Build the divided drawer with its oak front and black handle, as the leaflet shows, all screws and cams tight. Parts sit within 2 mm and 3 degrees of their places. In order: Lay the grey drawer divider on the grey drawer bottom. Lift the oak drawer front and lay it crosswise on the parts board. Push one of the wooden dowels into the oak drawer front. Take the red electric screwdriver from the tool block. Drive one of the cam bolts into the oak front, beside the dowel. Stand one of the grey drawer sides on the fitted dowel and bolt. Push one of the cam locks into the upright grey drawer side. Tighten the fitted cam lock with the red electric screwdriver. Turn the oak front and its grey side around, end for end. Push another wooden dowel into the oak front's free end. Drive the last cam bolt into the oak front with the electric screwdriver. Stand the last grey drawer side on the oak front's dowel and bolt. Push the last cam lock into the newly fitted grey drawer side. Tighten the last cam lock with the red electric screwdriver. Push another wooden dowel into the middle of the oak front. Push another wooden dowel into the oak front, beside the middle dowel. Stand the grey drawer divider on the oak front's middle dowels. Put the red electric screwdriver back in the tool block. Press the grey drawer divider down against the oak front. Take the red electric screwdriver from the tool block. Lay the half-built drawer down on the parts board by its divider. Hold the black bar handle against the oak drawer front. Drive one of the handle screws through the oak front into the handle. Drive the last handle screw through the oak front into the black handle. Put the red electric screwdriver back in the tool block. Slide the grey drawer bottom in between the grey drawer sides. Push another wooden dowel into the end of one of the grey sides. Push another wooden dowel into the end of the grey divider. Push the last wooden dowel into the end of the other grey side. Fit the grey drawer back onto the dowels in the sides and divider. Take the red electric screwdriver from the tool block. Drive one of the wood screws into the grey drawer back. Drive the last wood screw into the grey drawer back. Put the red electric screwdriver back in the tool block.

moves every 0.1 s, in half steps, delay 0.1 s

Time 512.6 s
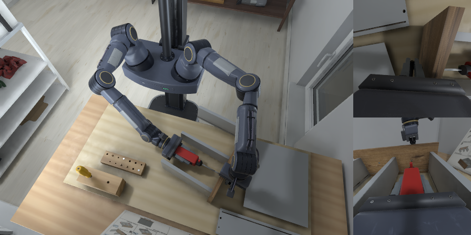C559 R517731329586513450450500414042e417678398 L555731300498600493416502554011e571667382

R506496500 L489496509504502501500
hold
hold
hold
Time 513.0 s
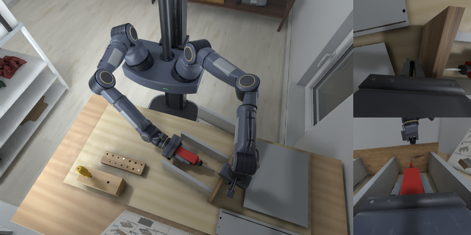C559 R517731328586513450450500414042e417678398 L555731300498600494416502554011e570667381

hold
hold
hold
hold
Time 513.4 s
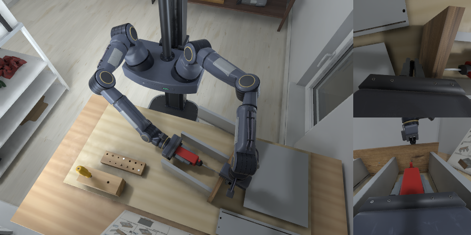C559 R517731328586513450450500414042e417678398 L555731300498600494416502554011e570667381

R506496500
hold
hold
hold
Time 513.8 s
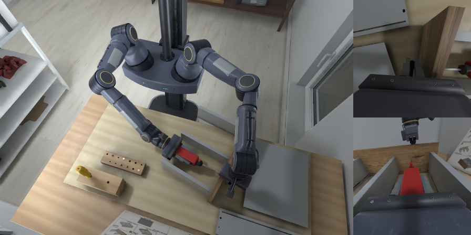C559 R517731328586513450450500414042e418678398 L555731300498600494416502554011e570667381

hold
hold
hold
R506496500
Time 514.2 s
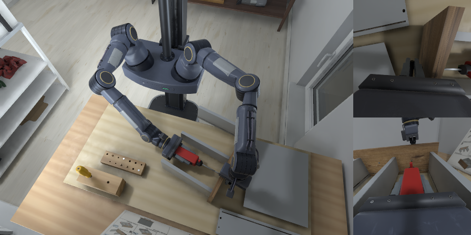C559 R517731328586513450450500414042e418678398 L555731300498600494416502554011e570667381

hold
R508496500
R510496498 L488496511
R512496495
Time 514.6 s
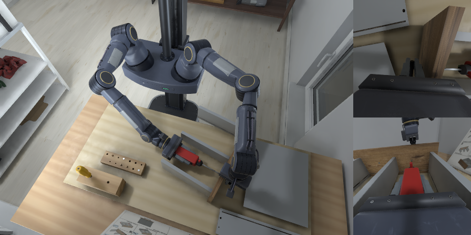C559 R517731328586513450450500414042e418678398 L555731300498600494416502554011e570667381

R515496495 L485498511
hold
hold
R514494496 L482498511503500505500
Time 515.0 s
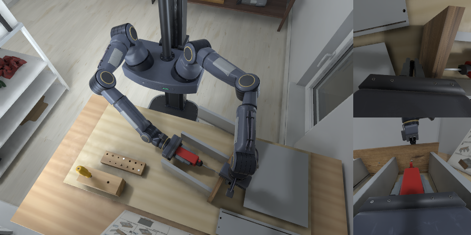C559 R517731328586513450450500413042e418678398 L555731300499600494416503554011e570667381

hold
hold
hold
hold
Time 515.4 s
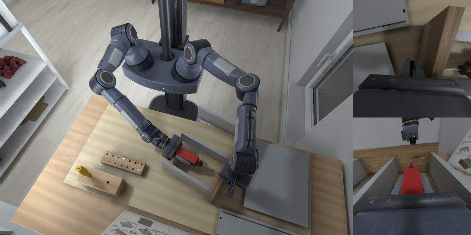C559 R518731328586513450450500413042e418678398 L555731300499600494416502554011e571667381

R515494495
L485496511
hold
hold
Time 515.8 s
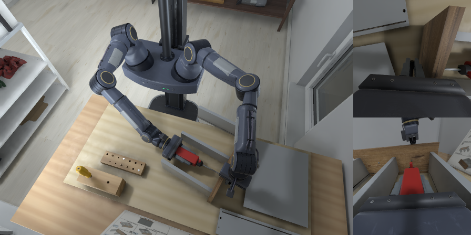C559 R518731328586513450450500413042e418678398 L555731300498600494416502554011e571667381

hold
hold
hold
R514496496 L484496509
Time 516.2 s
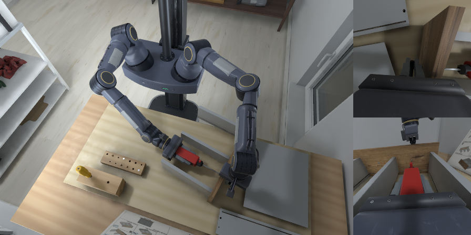C559 R518731328586513450450500413042e419678398 L555731300498600494416502554011e571667381

L484496509503502505500
R514494496
R514494496
hold
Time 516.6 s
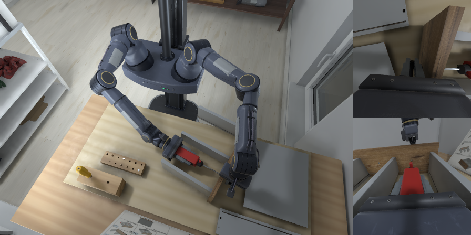C559 R518731328586513450450500413042e419678398 L555731300497600494416501554011e571667381

hold
hold
hold
hold
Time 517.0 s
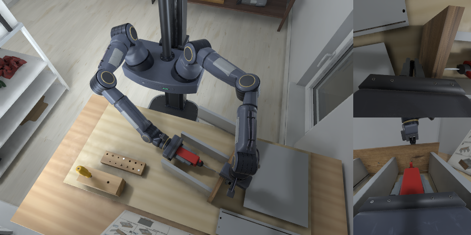C559 R518731328586513450450499413042e419678398 L555731300497600494416501554011e571667381

R514496496
hold
L482496508503500503500
R514494496
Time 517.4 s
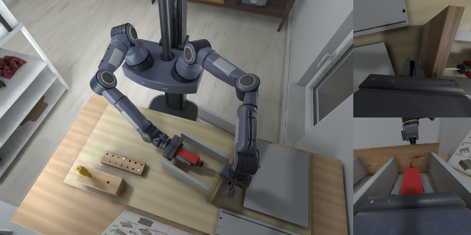C559 R518731328586513450450498413042e419678398 L555731300497600494416501554011e571667381

hold
hold
hold
hold
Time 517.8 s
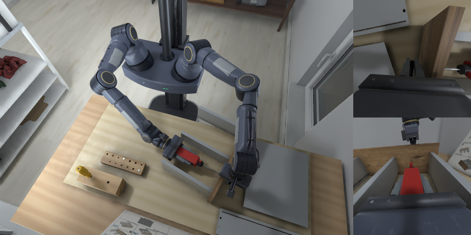C559 R518731328586513450450499413042e419678398 L555731300498600494416501554011e570667381

hold
hold
R515494495
hold
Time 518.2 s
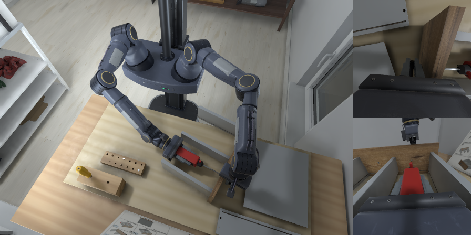C559 R518731328586513450450499413042e419678398 L555731300498600494416501554011e570667381

R515494495501502499500
hold
hold
R513494498 L483496507
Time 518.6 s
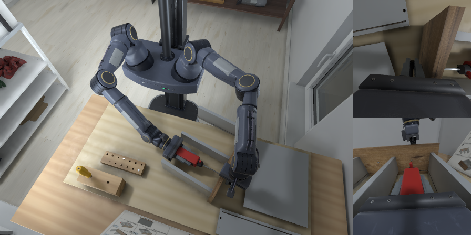C559 R518731328586513450450498413042e419678398 L555731300498600494416502553011e570667381

R508494500 L485496505
R506496502501500499500 L488496505
R503496503 L489496503
R499496504500500500500 L493496502
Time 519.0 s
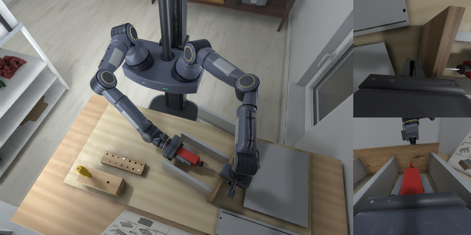C559 R518731328586513450450499414042e419678398 L555731300497600495416501554011e570667381

R498496506 L494494500
R496496504499498501500
hold
hold
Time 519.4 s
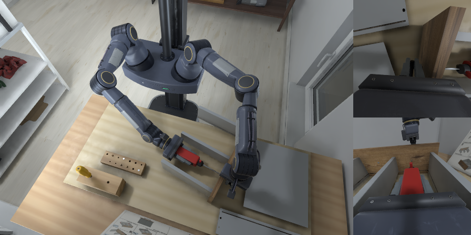C559 R518731328586513450450498414042e419678398 L555731300497600496416499554011e570668381

hold
hold
hold
hold
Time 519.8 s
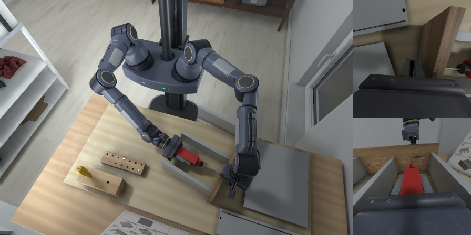C559 R518731328586514450450498413042e419677398 L555731300497600496416499554011e569668381

hold
L494494500499502501515
hold
hold
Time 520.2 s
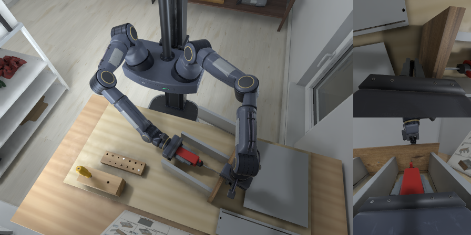C559 R518731328586513450450498413042e419677398 L555731300496600496416499554011e569668380

hold
hold
hold
hold
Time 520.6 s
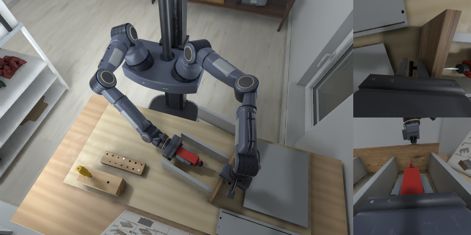C559 R518731328586513450450498413042e419677398 L555730300496600495416499554026e569668380

hold
R496496507
R481498515 L497492503
R465496525 L497482503
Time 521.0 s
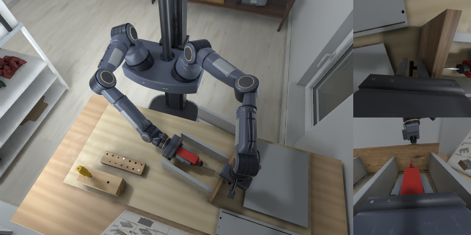C559 R517731328586514450450498413042e418677398 L555730300496600495416499554026e569668380

R458488527e465482506 L499466504e496496496
R463476523e469474507 L499454504
R478448515e478456510 L500442503
R491418508 L499430501
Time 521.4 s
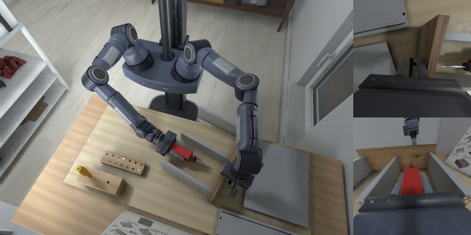C559 R510729333586514450450498413042e411673400 L555723300496600495416499554026e569666381

R499398504 L497422503
R499394504 L499420504
R499398504 L497434503
R499408501 L497456503
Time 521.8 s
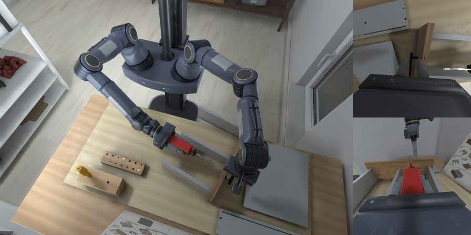C559 R509709333586514450450498413042e408660404 L555708300496600495416499554026e566659381

R500432503 L500480503
R500454503
R497478503
L497498503
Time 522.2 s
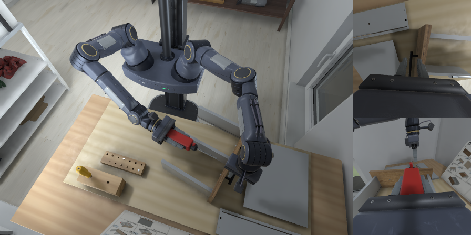C559 R510697333586514451450498413042e407650407 L555704300496600495416499554026e564657380

hold
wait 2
B499500506
B498500518
R502496504 B497500531
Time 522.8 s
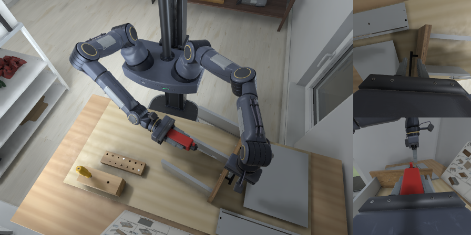C559 R510697333586514451451498413042e407650407 L555704300496600495416499554026e564657381

B497501543
B496501554
B494501563
B493501570
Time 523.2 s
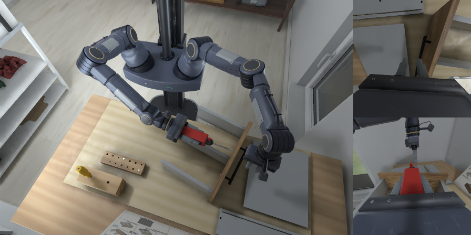C559 R528696339591514462461498408042e418650400 L577704311496600495410499544026e576657392

B493501577
B493501580
B493501580
B493501579
